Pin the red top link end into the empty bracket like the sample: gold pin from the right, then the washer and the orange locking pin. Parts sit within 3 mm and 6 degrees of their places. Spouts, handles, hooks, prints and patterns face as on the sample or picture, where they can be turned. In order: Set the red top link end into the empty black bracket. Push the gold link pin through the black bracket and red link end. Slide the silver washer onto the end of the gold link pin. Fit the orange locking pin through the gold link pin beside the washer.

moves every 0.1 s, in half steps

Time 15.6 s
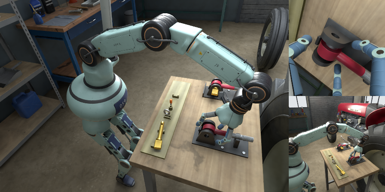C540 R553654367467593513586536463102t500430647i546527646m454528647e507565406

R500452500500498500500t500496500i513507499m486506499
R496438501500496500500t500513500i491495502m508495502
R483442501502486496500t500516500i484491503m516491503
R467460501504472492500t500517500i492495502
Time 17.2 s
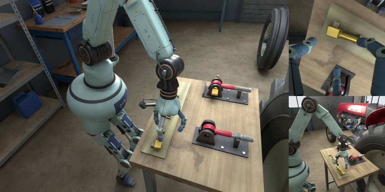C540 R505647367492598481540521589092t500446647i547527646m454527647e471520422

R464522500498466501500
R477514500498480501500
R490506500501490502500
hold
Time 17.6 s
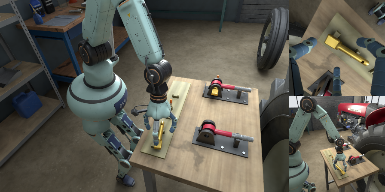C540 R499651367495598480523521595092t500446647i547527646m454527647e470519421

R500500500500500500500
R500500500
hold
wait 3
R502502499
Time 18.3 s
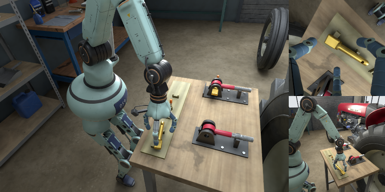C540 R499651367495598479523521595092t500446647i547527646m454527647e470519421

hold
hold
hold
R498510501
R497522500
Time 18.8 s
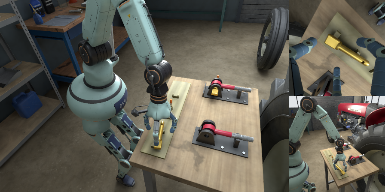C540 R499652367495598479523521595092t500446647i547527646m454527647e470520420

R497534500
R498540501
R500536500
R500524500
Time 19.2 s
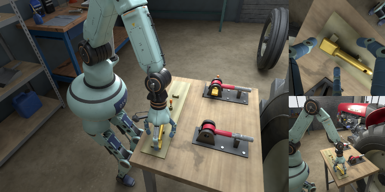C540 R499659367495598480523521595092t500446647i547527646m454527647e474523416

R500512500
R500504500
hold
Rt500506500i495497500m505497500
